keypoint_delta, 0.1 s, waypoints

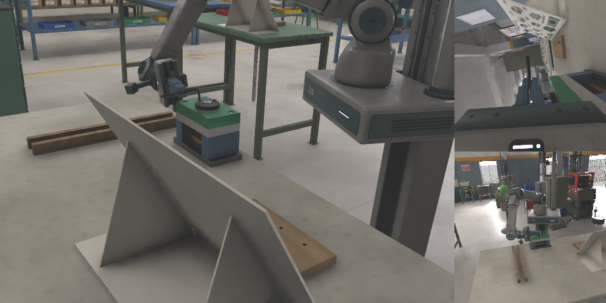R -98 315 1058, 42 -5 -91, 13 99 1, 5. Base. Camera 1294, 1 40 92, 100 -3 0

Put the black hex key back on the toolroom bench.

R489460496521525507518516511 B499500500
